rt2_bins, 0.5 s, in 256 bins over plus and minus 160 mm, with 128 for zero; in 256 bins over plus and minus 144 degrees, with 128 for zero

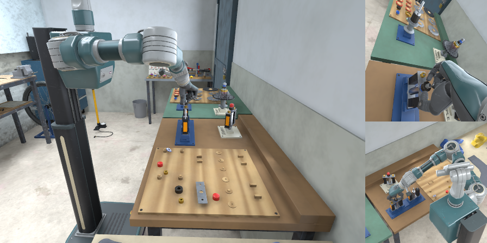R 449 150 114, 0 -1 -100, 44 90 -1, 14, tips 16 26 106, 18 68 108, 7 43 71, -10 41 61, -22 40 55. Base. Camera 498 -869 440, -6 92 -38, 100 7 1

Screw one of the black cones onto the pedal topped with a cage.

0 129 129 128 128 128 159 217 128 128 128 128 128 128 128 129 129 128 128 130 128 127 130 128 128 128
